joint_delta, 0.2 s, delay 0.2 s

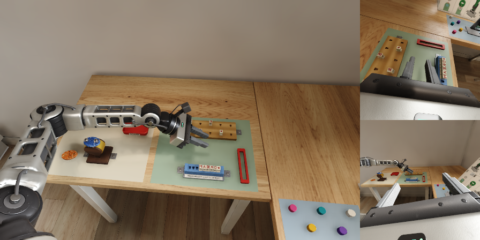R joints 5 25 54 141 -68 90 -29, 300 -252 289, 59 80 -7, 80 -57 18, 110. L joints 51 68 -62 100 -88 30 -20, 546 260 75, 64 -52 -56, -63 -77 0, 28. Torso joints 323. Camera 259 -53 715, 33 53 -78, 83 -55 -3

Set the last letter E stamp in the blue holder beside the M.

L535398556242653617255500
